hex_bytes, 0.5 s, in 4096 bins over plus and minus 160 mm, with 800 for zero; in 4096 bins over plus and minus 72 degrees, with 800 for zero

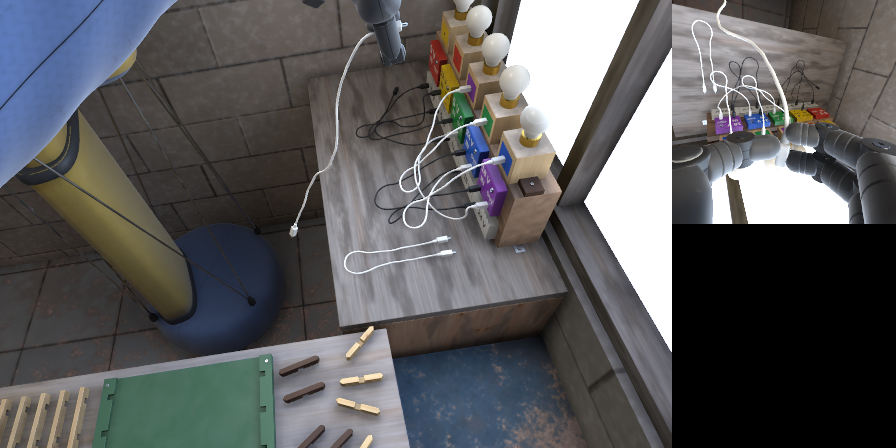R 37 372 614, 16 86 49, -19 -46 87, 4, tips 0 -15 158, 15 11 159, -15 13 160. Camera 1683, -8 81 58, 100 10 0

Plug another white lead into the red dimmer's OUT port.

861DEDB688037FB7E8FFF800800800800800800800800800
